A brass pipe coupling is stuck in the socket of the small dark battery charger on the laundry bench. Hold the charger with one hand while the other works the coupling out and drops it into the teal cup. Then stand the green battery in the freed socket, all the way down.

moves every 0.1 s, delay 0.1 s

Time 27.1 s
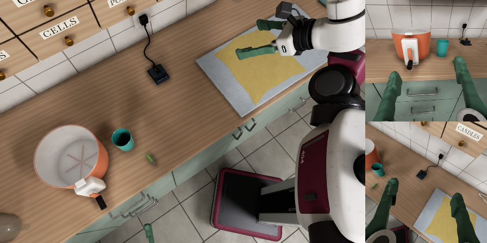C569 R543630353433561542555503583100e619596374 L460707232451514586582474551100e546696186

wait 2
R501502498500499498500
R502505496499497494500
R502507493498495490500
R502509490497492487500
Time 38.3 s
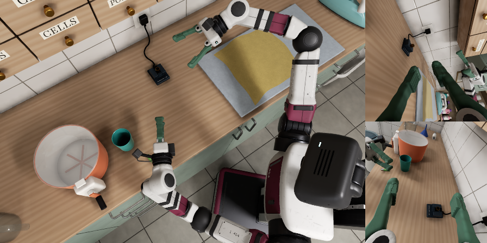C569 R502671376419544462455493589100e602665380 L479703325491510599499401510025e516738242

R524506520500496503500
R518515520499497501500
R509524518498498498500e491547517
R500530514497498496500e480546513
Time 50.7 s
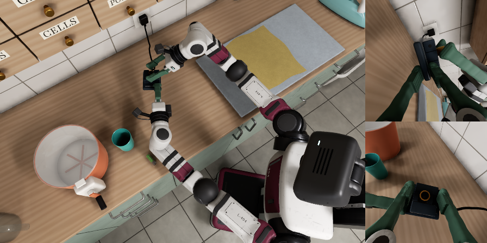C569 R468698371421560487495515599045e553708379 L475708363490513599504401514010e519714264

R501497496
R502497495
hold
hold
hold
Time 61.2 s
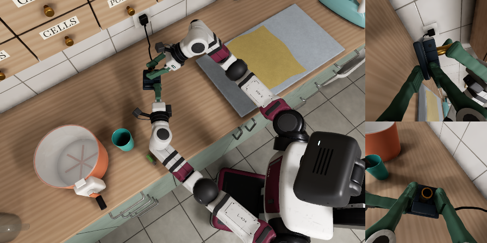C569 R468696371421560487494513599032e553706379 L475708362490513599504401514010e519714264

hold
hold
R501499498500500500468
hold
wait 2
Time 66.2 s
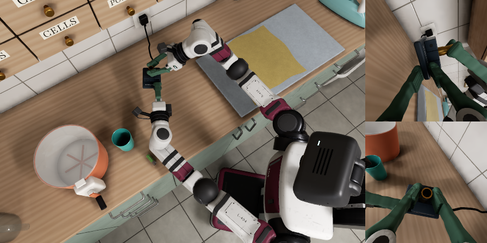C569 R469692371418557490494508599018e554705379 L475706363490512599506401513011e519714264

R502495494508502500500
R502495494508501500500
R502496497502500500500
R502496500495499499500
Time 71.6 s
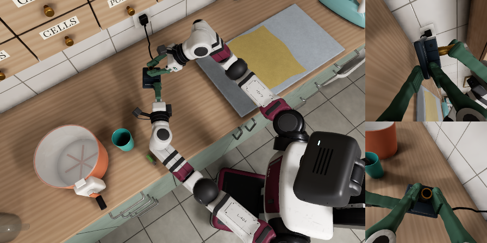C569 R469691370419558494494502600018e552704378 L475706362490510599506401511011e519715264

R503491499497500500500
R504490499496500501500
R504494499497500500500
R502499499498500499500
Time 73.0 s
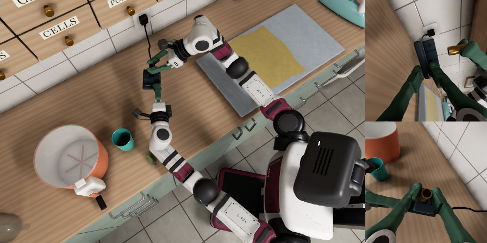C569 R470688371419558491494508600018e553702379 L475708362490513599504401514010e519714264

R480492477506494499500
R472492468508493498500
R468493462509492497500
R469496459509491497500
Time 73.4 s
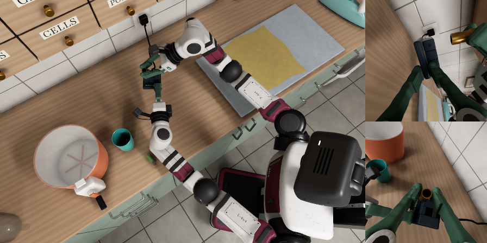C569 R462686363421560489487501599018e544700372 L475708362490513599504401514010e519714264

R471498457510490497500
R473500455510490496500
R475503454510490495500
R480509453511490495500
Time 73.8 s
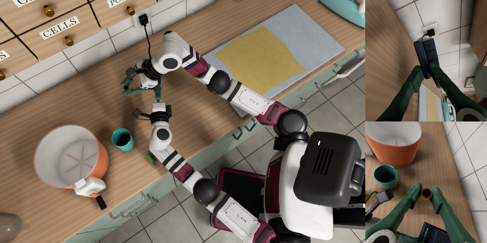C569 R449686345427567486472489595018e531692355 L475708362490513599504401514010e519714264

R485514453511489494500
R491518456511489493500
R496521460510490493500
R498522466508491494500
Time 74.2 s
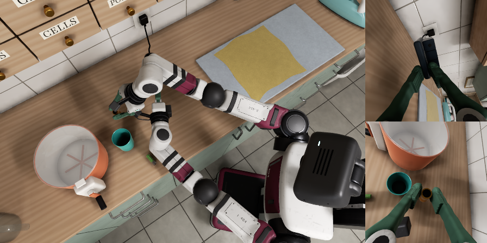C569 R441693325436576487455477586018e525686339 L475708362490513599504401514010e519714264

R499521472507492495500
R501519479506493496500
R501516484504495497500
R501509491502497498500
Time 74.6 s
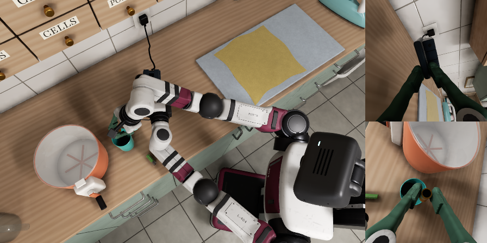C569 R440702313444582488443472577018e522687331 L475708362490513599504401514010e519714264

hold
hold
hold
hold
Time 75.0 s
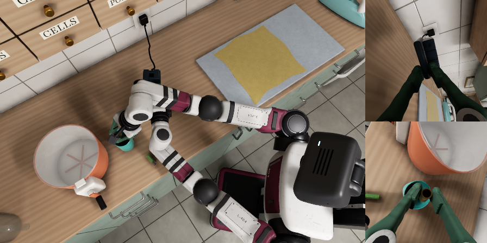C569 R440705311446583488440472575018e522687329 L475708362490513599504401514010e519714264

hold
R500498498
hold
hold
R501499499
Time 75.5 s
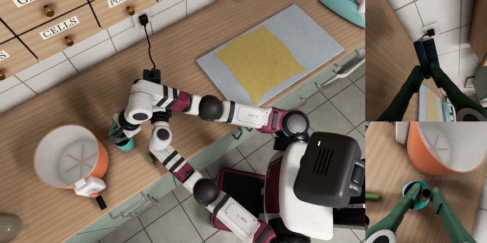C569 R440705311446583488440472575018e522686329 L475708362490513599504401514010e519714264

hold
R501500499501500500500
R501504499503501499500
R502509498504502497500
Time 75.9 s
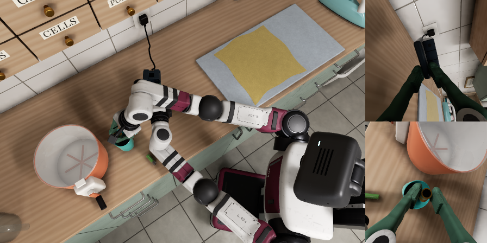C569 R440706311447584490440471575018e522687329 L475708362490513599504401514010e519714264

R502511498505503496500
R502510499505502497500
R501508500504502498500
R501506500503502498500
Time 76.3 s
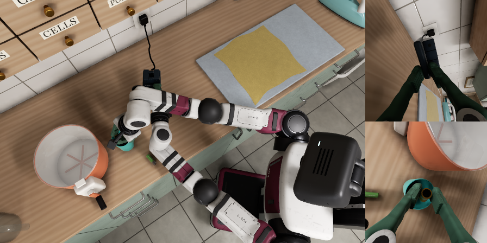C569 R440711312451587497441469575018e522687326 L475708362490513599504401514010e519714264

R501502499
R501500498500500500512
hold
hold
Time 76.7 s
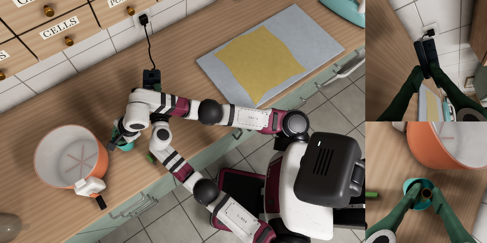C569 R440711312451587499442469575018e522686325 L475708362490513599504401514010e519714264

hold
hold
hold
hold
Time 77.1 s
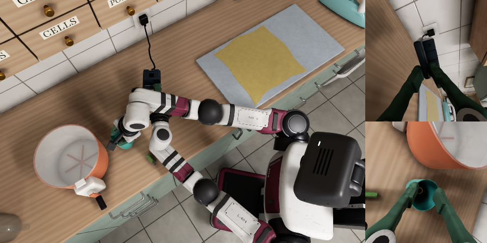C569 R440711312451587499442469575030e522686325 L475708362490513599504401514010e519714264

hold
R501489499499501501500
R501478501497503502500
R500472507494505504500
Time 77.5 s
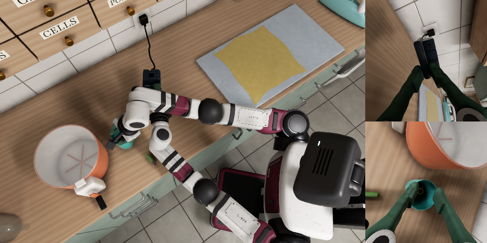C569 R440709312451587498443469576030e522685325 L475708362490513599504401514010e519714264

R500470516491507506532
R500470526490509508500
R501472534489510508500
R503474538489510508500
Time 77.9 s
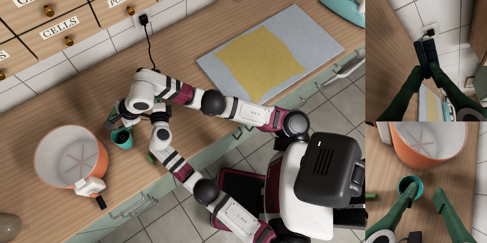C569 R440694323441580492457477587030e524681335 L475708362490513599504401514010e519714264

R506476541490510507500
R511480542490509506500
R516485542490508505500
R521491542491507504500
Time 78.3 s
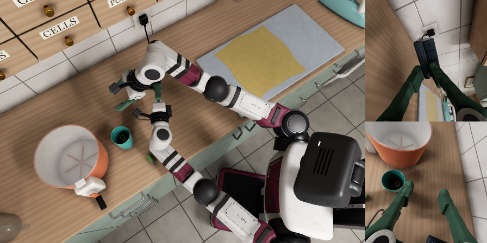C569 R444686340433573489470487595053e527683345 L475708362490513599504401514010e519714264

R524494541492507503500
R526497540492507502500
R528499538492507501500
R528502534492507501500
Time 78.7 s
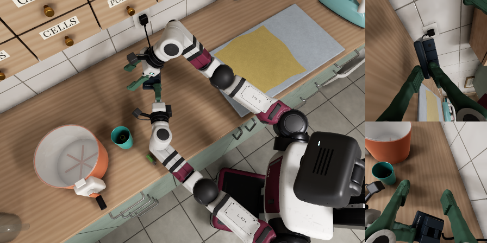C569 R454685359428568487481499598062e535689360 L475708362490513599504401514010e519714264

R527505530492506502500
R523509524492506502500
R517513517493506501500
R510516508494504500500
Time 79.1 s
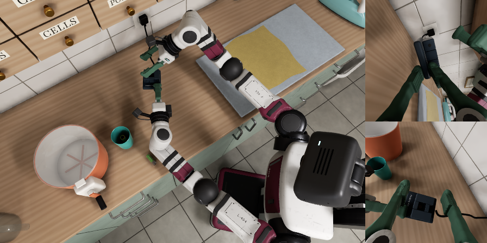C569 R465688372425565486491511599062e545695373 L475708362490513599504401514010e519714264

R504517500496502500500
R500510497
R500502497
R501499497500500500500
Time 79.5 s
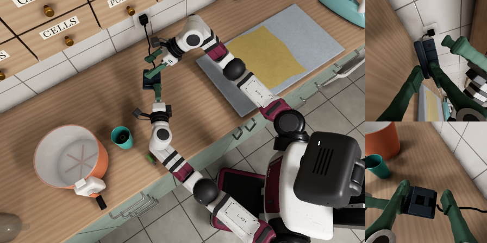C569 R467694374424564485494516599062e549701376 L475708362490513599504401514010e519714264

hold
R500500498
R497506497
R495514496
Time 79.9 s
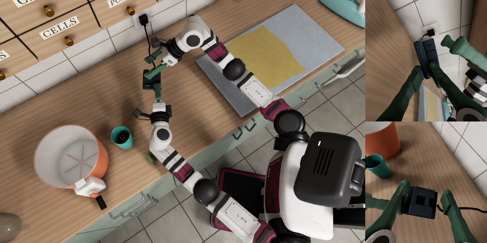C569 R466695373424564485494516599062e549702376 L475708362490513599504401514010e519714264

R495517495
R497516495
R499514496
R500510496
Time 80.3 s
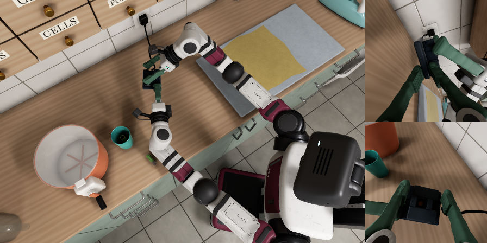C569 R464702372424564485494516599062e549707376 L475708362490513599504401514010e519714264

R501504497
R501501498
hold
R501499498500500500477
hold
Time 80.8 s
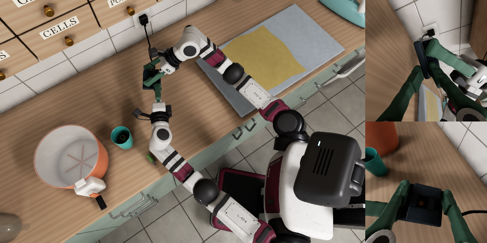C569 R464704372424564485494516599062e550709376 L475708362490513599504401514010e519714264

hold
hold
hold
hold
hold
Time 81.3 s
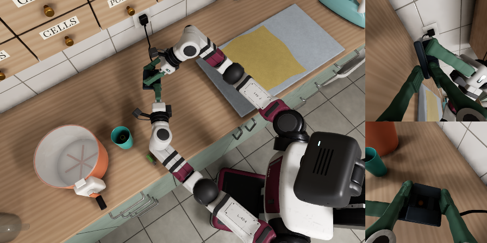C569 R464704372424564486494516599050e550709376 L475708362490513599504401514010e519714264

hold
hold
hold
hold
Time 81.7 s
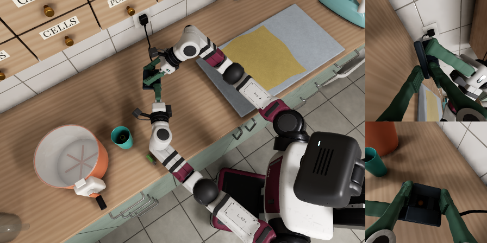C569 R464704372424564486495516599049e550709376 L475708362490513599504401514010e519714264

hold
L501499498500500500500
hold
hold
hold
L501498498500500500511
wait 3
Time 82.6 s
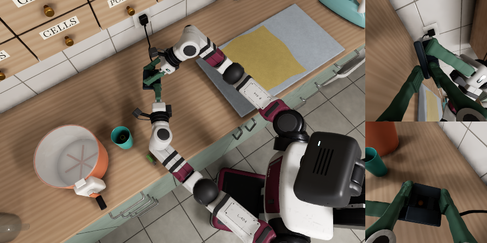C569 R464704372425564485494516599049e550709376 L475708362489514598504401514010e519714264

hold
hold
hold
hold
R501497497
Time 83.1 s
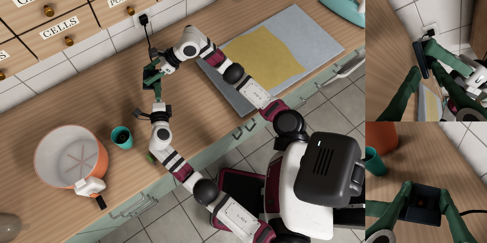C569 R464705372424564485494516599049e550709376 L475708362489514599504401514022e519714264

R501497497500500500500
R501497498 L501499495501500500500
R500498501 L502497485
R500498504 L502495476500501502500
R500499507 L503496474497502505500
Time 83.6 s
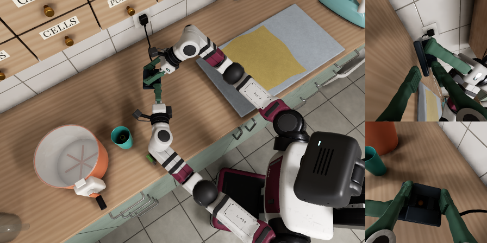C569 R464705373425564485494515599049e550709376 L475707358489513599505401514022e518721260

R500500509501498500500 L502499475493503508518
R501503512502496500500 L500501475490504511500
R501506514503496500500 L498503475489505513500
R500510514503495500500 L497504475488504514500
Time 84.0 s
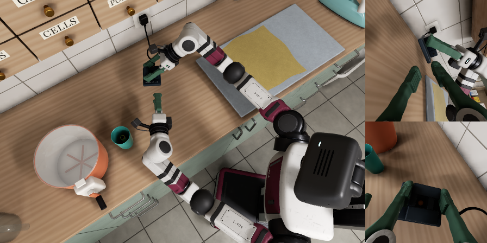C569 R464706377425564484491514599049e550708377 L475707348491521597516404522022e516723256

R501512514503494500500 L497505474487503513500
R501514514503494499500 L496506473487503513500
R502515513503494499500 L495506473488503513500
R502515511503494500500 L495506474488502513500
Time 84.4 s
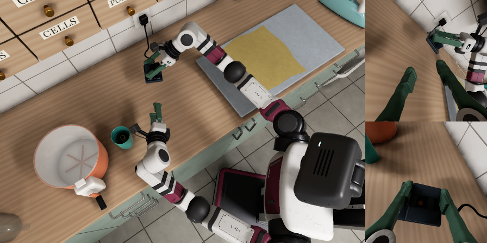C569 R464711383427566480482510598049e551708377 L474709337490537592537415538040e512723250

R502516511503494500500 L495506473487502513500
R502517511503493499500 L496505473487502513500
R502517510503494500500 L495505473487502513500
R502516509503495500500 L495506473487502512500
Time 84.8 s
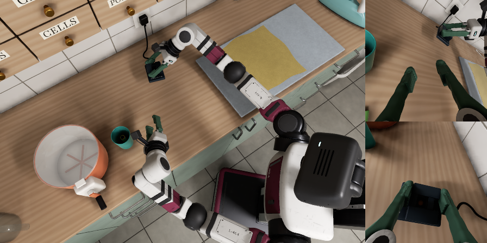C569 R465719388430567475472507596049e551708377 L471711325483551585554433551040e509724244

R503516508503495500500 L495507473487502512500
R503515506503495500500 L496507474487502513500
R502514505502495500500 L496507475487501513500
R501512503502496500500 L496507476487501512500
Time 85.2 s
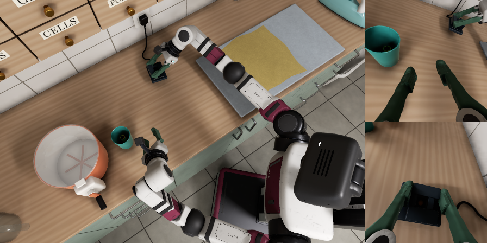C569 R466726391432568472464503593049e551708377 L469715313474562574567456560040e508724239

R501511502502497500500 L496508477487502512500
R500511501 L496510480488502511500
R500509500500499500500 L497510484489501510500
R500507500 L498511489490501509500
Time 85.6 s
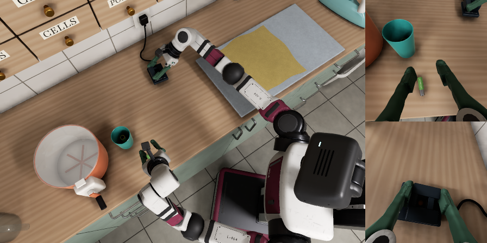C569 R466732392434568470459501591049e550709376 L467718303463569562574481565040e508727237

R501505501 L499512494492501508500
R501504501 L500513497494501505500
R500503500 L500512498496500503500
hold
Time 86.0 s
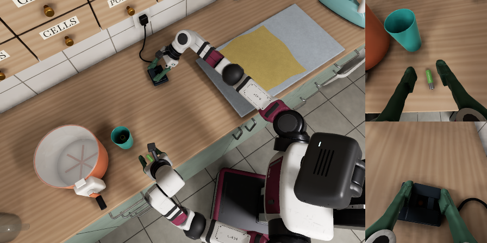C569 R466735393434568469459501591049e550710376 L466724299456572554576498565040e510731237

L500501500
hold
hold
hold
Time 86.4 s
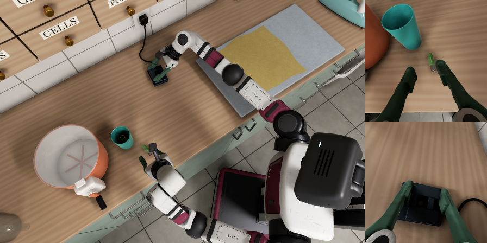C569 R466735392434568469459501591049e550710376 L466725299455572553576500565040e511733238

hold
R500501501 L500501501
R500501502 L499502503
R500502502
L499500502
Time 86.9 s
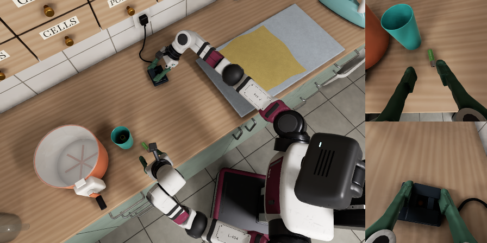C569 R466735393434568469458501591049e550710376 L466726299455572553576500565040e511733238

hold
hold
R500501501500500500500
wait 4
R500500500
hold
